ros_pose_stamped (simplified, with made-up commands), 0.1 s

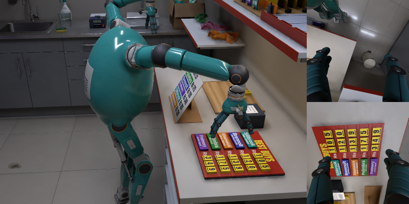R 218 -767 156, 1 1 -100, -97 25 -1, 126, tips 0 -76 146, 12 74 147, -12 74 147. L 268 365 272, -1 0 -100, -3 100 0, 126, tips 0 75 145, 12 -74 147, -12 -74 147. Base. Camera -396 -1658 822, 28 84 -46, 95 -32 -1
right_pose: {position: {x: 0.2178, y: -0.7675, z: 0.1555}, orientation: {x: -0.610, y: 0.792, z: -0.001, w: 0.006}}
right_gripper: {position: 0.1261}
right_thumb: {thumb_x: 0.0000, thumb_y: -0.0757, thumb_z: 0.1459}
right_index: {index_x: 0.0115, index_y: 0.0741, index_z: 0.1468}
right_middle: {middle_x: -0.0115, middle_y: 0.0738, middle_z: 0.1467}
left_pose: {position: {x: 0.2682, y: 0.3649, z: 0.2720}, orientation: {x: 0.013, y: -1.000, z: 0.000, w: 0.007}}
left_gripper: {position: 0.1261}
left_thumb: {thumb_x: 0.0000, thumb_y: 0.0751, thumb_z: 0.1454}
left_index: {index_x: 0.0115, index_y: -0.0740, index_z: 0.1465}
left_middle: {middle_x: -0.0115, middle_y: -0.0741, middle_z: 0.1465}
base: {forward: 0.0000, left: 0.0000, turn_left: 0.000}

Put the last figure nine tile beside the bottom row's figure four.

finished: true
